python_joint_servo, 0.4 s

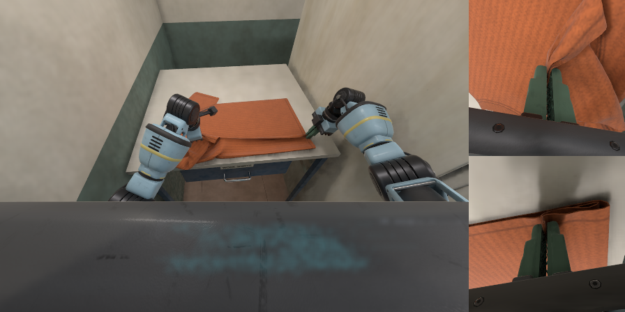R joints 61 27 -28 50 -126 89 -94, 592 -339 178, 8 28 -96, -99 -9 -11, 4. L joints 44 7 -26 93 9 -101 -49, 548 153 228, 39 3 -92, -89 -25 -39, 3. Torso joints 512. Base. Head 0 54. Camera 93 1 715, 58 0 -81, 0 -100 0
right.servo_j([1.069, 0.464, -0.495, 0.865, -2.197, 1.553, -1.638])
right.gripper.move(0.004)
left.servo_j([0.767, 0.115, -0.453, 1.618, 0.164, -1.770, -0.856])
left.gripper.move(0.003)
torso.move(0.512)
base.move(0.000, 0.000, 0.000)
head.move(0.000, 0.950)

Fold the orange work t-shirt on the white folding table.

right.servo_j([1.029, 0.480, -0.496, 0.953, -2.184, 1.576, -1.617])
right.gripper.move(0.002)
left.servo_j([0.704, 0.139, -0.447, 1.733, 0.151, -1.827, -0.816])
left.gripper.move(0.002)
base.move(0.021, 0.009, -0.033)
head.move(0.001, 0.950)
